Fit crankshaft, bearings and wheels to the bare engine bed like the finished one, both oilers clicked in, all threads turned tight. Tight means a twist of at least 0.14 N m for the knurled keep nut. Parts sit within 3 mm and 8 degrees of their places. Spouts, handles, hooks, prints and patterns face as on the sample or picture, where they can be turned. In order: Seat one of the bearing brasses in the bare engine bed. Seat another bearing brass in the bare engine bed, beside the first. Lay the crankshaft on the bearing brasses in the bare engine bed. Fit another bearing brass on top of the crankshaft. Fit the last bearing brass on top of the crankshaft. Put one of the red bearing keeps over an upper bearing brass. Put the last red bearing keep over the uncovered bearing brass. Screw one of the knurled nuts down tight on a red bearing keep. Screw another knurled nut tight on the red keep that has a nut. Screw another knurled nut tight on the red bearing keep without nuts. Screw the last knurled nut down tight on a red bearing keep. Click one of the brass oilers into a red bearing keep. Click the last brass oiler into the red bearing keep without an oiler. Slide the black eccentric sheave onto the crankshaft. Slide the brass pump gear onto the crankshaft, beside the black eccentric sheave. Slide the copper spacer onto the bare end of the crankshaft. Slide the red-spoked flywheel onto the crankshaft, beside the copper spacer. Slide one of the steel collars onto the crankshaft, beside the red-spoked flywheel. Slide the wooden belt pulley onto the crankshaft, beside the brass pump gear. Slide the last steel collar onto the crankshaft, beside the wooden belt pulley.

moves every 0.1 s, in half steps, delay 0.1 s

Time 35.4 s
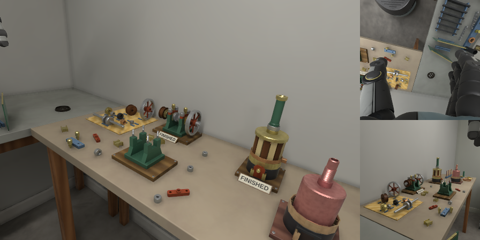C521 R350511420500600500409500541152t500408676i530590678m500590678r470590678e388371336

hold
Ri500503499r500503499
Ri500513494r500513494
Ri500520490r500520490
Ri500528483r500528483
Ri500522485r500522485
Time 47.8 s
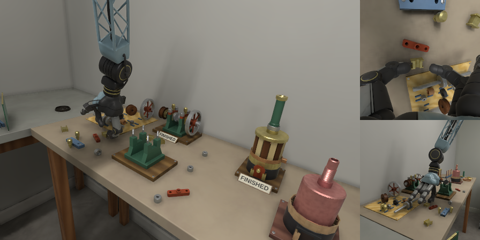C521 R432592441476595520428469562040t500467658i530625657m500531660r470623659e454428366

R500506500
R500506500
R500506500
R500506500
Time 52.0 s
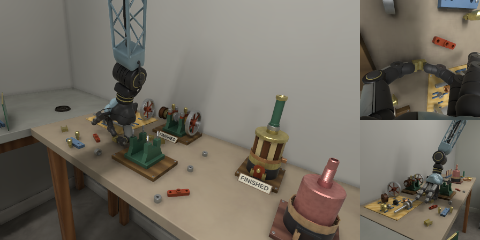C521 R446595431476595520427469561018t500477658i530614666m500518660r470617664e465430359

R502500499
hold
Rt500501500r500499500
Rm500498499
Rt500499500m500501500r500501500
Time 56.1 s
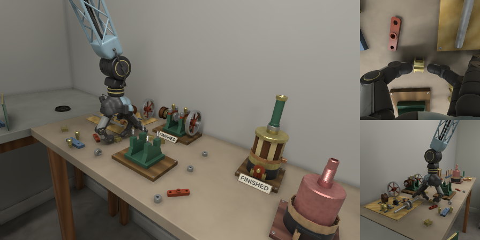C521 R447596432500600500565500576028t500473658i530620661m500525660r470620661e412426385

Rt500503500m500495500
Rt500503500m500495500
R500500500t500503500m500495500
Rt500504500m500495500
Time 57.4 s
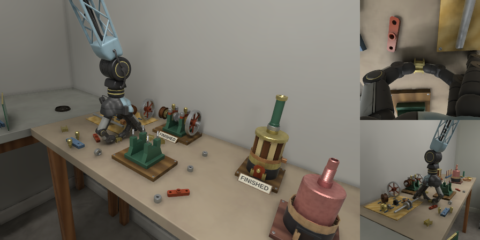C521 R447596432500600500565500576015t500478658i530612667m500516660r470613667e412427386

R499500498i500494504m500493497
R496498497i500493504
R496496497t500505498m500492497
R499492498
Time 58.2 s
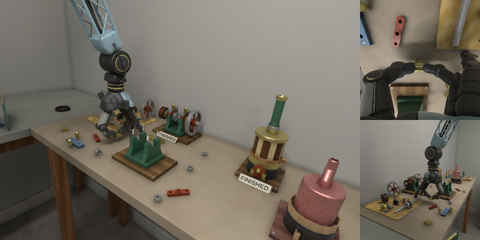C521 R447590431500600500560500580015t500478658i530600674m500516661r470602674e411423382

R542420459501440502500m500495497r500509494
R553424451500430500500t500504498i500501499m500494497
R557432446498424501500i500497501m500493497r500503498
R560438443498422501500t500505498i500495503m500492496
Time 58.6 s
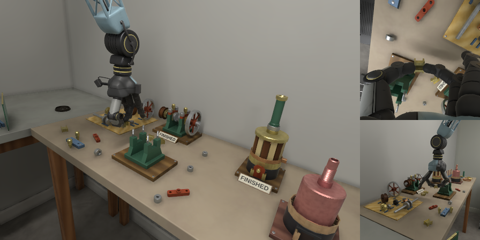C521 R455575423500600501524499597015t500478658i530602673m500516661r470608671e418412367

R564448441500424500500i500495503r500501499
R563454439500424500500i500496502
R563462439500428500500i500497501r500501499
R566470437500432500500
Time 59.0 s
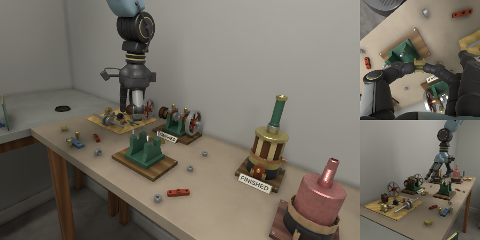C521 R470562409499600501460499592015t500478658i530596676m500516661r470605672e428404350

R564484438500436500500e534492454
R559506445500446500500e537502471
R547524457500458500500
R527534474500470500500
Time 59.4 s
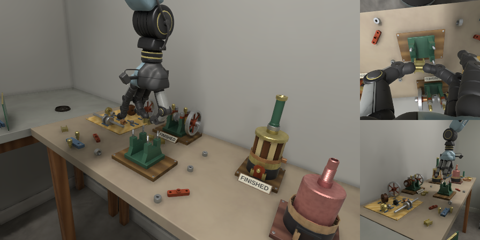C521 R483561397499600501425498566015t500478658i530595676m500516661r470603673e436402339

R510530490500482500500
R502516499
Ri500499500m500493497
Rt500503498i500501500m500495497
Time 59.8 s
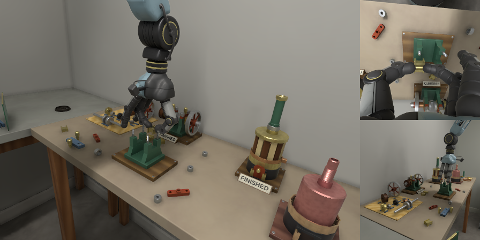C521 R485566395498600501417498556015t500478658i530595676m500516661r470603673e442405339

Rt500502499i500505498m500496498r500507495
R500500500i500508496r500509494
R499506498503502505500i500508496r500510493
R499510498502504508500i500507496
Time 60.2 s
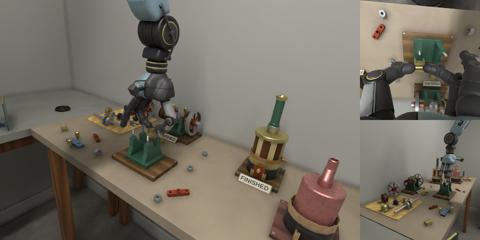C521 R485566395498600501418498557015t500478658i530600674m500516661r470606671e442405340

R501510497r500507495
R500510500
R497510499i500502499
R500512500
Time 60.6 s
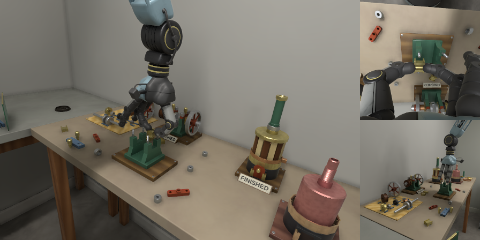C521 R485568394495600502419495558015t500478658i530606671m500516661r470611668e445406340

R500512500
R500510500t500503498m500495497
R500510500i500497502r500501499
R502510499t500504498i500494503m500494497r500499500
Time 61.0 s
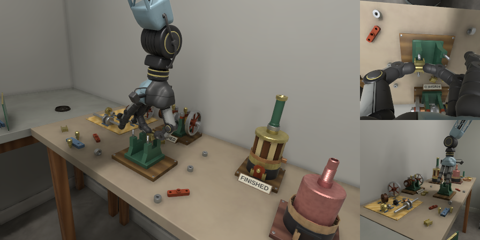C521 R485571394495600502419495558015t500478658i530607670m500516661r470612668e446407341

R500510500i500493504m500493497r500499501
R500510500t500505498i500493503m500492496r500499500
R500512500i500494503
R500512500i500495502r500501499
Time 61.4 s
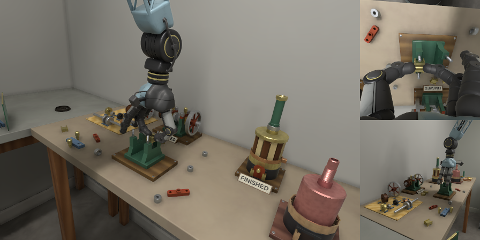C521 R485573394495600502419495558015t500478658i530599674m500516661r470606672e447408342

R499510498
R499510498
R500510500
R500512500
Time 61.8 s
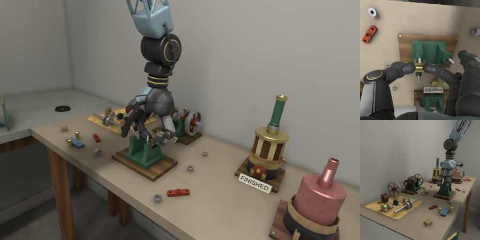C521 R485576394495600502419495558015t500478658i530595676m500516661r470603673e449410343

R500510500
R500510500
R500510500
R500510500
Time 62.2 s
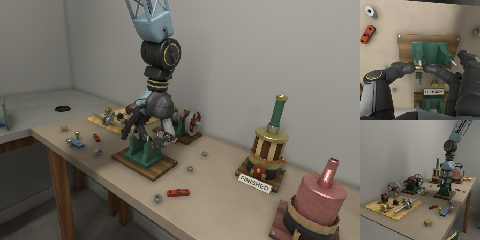C521 R485578394495600502419495558015t500478658i530595676m500516661r470603673e450411344

R500508500
R500508500
R500508500
R500500500
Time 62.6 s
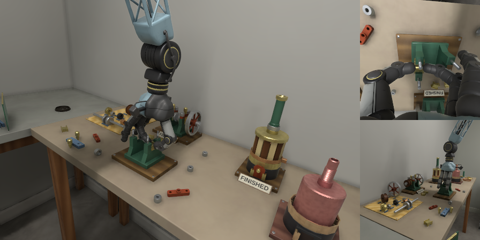C521 R485580394495600502419494558015t500478658i530595676m500516661r470604673e451412345

hold
hold
hold
hold
hold
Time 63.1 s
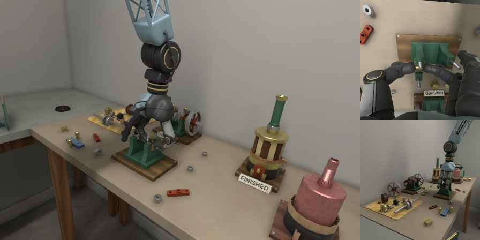C521 R485580394495600502419494558015t500478658i530595676m500516661r470604673e451412345

Ri500499501r500503498
R499500498t500502499m500496498r500502499
Rt500499500i500500499m500499500r500501500
Ri500500499m500501500
Rt500499500
Rt500499500i500501500m500502500r500499501
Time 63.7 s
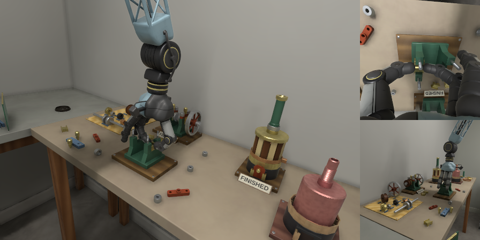C521 R485580394495600502419494558016t500477658i530594676m500516661r470605673e451412345

Rt500498500i500504499m500503500r500503498
Rt500497500m500504500r500501499
Rt500498500i500506497r500505497
Rt500500499i500514492m500502499r500511492
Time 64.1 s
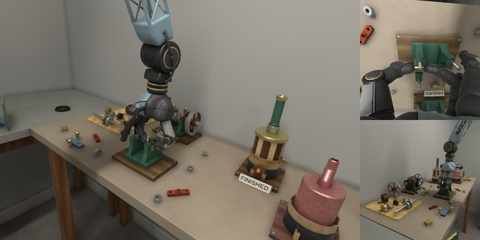C521 R485580394495600502419495558020t500476658i530597675m500519661r470605672e451412345

Rt500502500i500519488m500500499r500513491
R500486500t500499500i500518488m500503499r500507495
R500466500t500501500i500513491m500501500
R500442504500512500500t500497500i500508494m500504500r500505496
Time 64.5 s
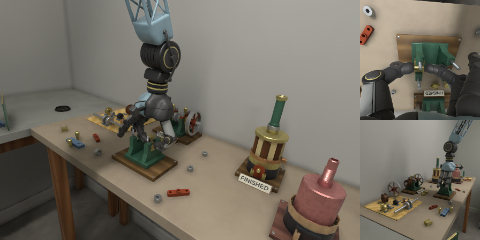C521 R485579394495600502419495558022t500475658i530616664m500522660r470615665e451411345

R498424513499530498500t500495500m500505500r500507494
R495430528495550496500i500501498m500504500r500507494
R491454541494566494500t500497500i500502498
R491474550494574494500i500504497
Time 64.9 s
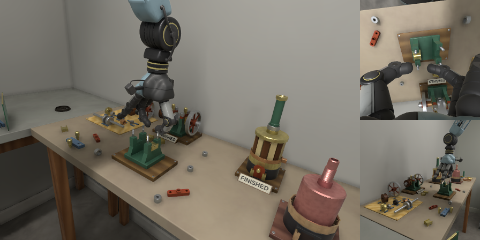C521 R485565397497600502433496574031t500472658i530622659m500526660r470622659e440405341

R493482549496576493500i500503497
R492486545498576492500i500502498
R492490545498576492500i500501499
R492492545500576491500
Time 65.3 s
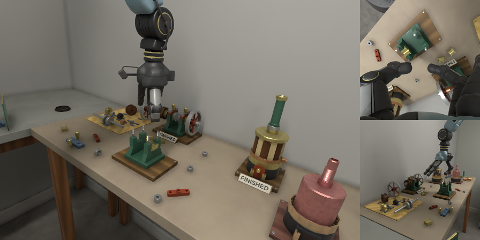C521 R483560407502600499483501599033t500470658i530624658m500527660r470625657e430405350

R492494545501578490500
R491496543501578490500
R492498545503578489500
R493500547505580488500e441522555
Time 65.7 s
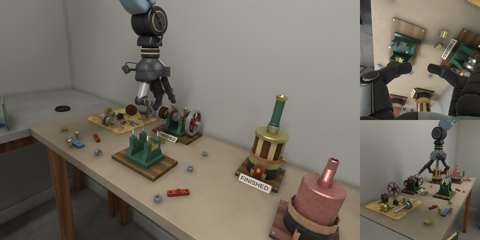C521 R482559417508600496540500592033t500470658i530624657m500527660r470625657e420408360

R492502545504580486500
R492506548506582486500
R492510548510584485500
R490516549512584484500
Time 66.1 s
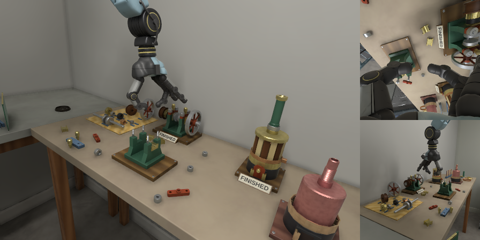C521 R481559427514599493585492552033t500470658i530624657m500527660r470625657e408414372

R491526550511586483500
R492540548512584484500
R493562538514578483500
R496580522513564486500
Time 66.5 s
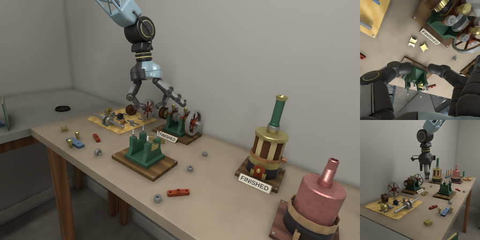C521 R479563436519598491598480497033t500470658i530624657m500527660r470625657e395425386

R498588508507534492500
R501582502
R502566499
R499548498
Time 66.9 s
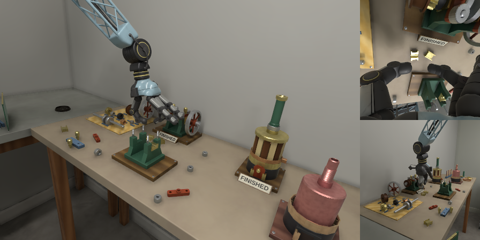C521 R478580440523597489588474460033t500470658i530624657m500527660r470625657e391439398

R497524499
hold
hold
hold
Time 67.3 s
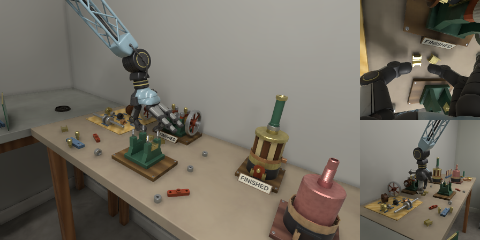C521 R478589440524597489588474461033t500470658i530624657m500527660r470625657e392443400

R502512499
R504524498500502500500
R504530500
R503526501t500502500m500498500
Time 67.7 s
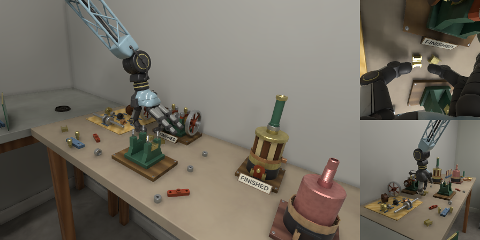C521 R479591440524597489588474460033t500470658i530624657m500527660r470625657e393444401

R502518499t500505500m500495500
R502510499t500505500
R500506500t500504500m500495500
Rt500503500m500495500
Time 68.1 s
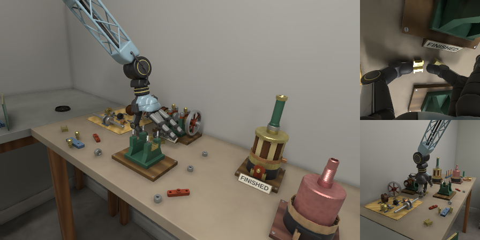C521 R479595440523597489588474460026t500474658i530624657m500523660r470625657e394447403

R499502498t500503500m500495500
Rt500503500m500495500
Rt500504500m500495500
Rt500504500m500495500
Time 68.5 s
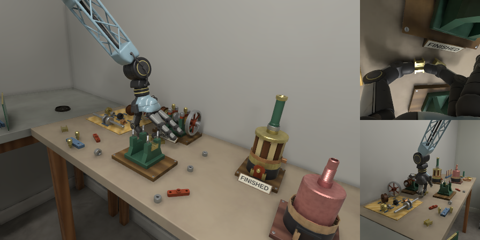C521 R479596440523597489588474460018t500476658i530624657m500518660r470625657e394447403

Rt500500499i500499500m500498499
Rt500502498i500495504m500495497r500497502
Rt500503497i500493506m500492495r500493506
Ri500492506r500493506
Rt500506498i500492506m500491496r500492506
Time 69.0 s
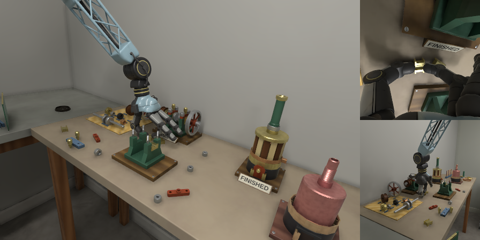C521 R479596440524597489588474460016t500477658i530622659m500517660r470622659e394447403

Ri500492506r500492506
Ri500492505r500492506
Ri500492505r500492505
R500498500i500492505r500492505
